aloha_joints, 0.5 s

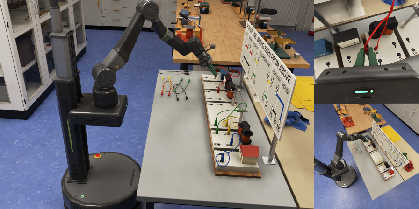R joints -29 44 83 -57 36 85, 707 190 147, 64 -21 -74, -24 -97 6, 10. Torso joints 425. Base. Camera 453 -1514 854, -5 87 -49, 100 7 2
[-0.500, 0.775, 1.443, -0.998, 0.620, 1.477, 0.10, 0.425, 0.000, 0.000, 0.000]

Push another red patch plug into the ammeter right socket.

[-0.483, 0.883, 1.450, -1.258, 0.489, 1.755, 0.00, 0.425, 0.000, 0.000, 0.000]
